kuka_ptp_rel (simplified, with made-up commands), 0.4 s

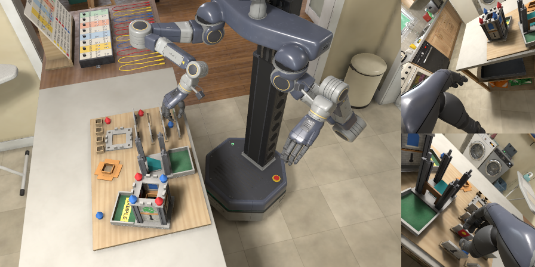R joints 24 97 -95 120 60 -99 117, 408 -83 154, 1 0 -100, 93 -37 1, 20, tips 15 29 125, 21 64 125, 4 64 125, -13 65 122, -28 67 109. L joints -77 -66 147 121 90 -113 5, 275 411 279, 0 0 -100, -100 0 0, 96, tips 15 12 123, 21 -106 124, 4 -106 125, -13 -107 122, -28 -104 102. Torso joints 545. Base. Camera 970 745 1219, -41 -49 -77, -74 67 -3

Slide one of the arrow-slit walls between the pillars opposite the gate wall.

R: PTP_REL {A1 0.35, A2 -4.14, A3 -7.83, A4 1.94, A5 -6.73, A6 2.48, A7 5.08}
R: GRIP(19.8)
L: PTP_REL {A1 0.04, A2 0.10, A3 -0.02, A4 0.08, A5 -0.04, A6 0.00, A7 -0.03}
